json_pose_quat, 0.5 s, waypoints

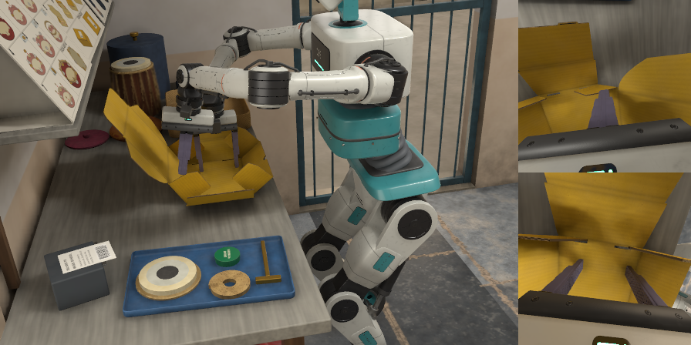R 439 -104 15, 0 0 -100, -100 0 0, 96. L 544 86 110, 21 0 -98, 98 0 21, 0. Base. Camera 503 1495 803, -10 -88 -46, -99 15 -6
{"right": {"position": [0.439, -0.104, 0.015], "rotation": [0.000, -0.708, 0.706, 0.000], "gripper": 0.096}, "left": {"position": [0.544, 0.086, 0.110], "rotation": [0.076, 0.703, 0.703, 0.074], "gripper": 0.000}, "base": [0.000, 0.000, 0.000]}

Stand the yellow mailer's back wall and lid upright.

{"right": {"position": [0.439, -0.105, -0.001], "rotation": [-0.001, -0.708, 0.706, 0.004]}, "left": {"position": [0.499, 0.086, 0.081], "rotation": [0.070, 0.703, 0.704, 0.068]}}
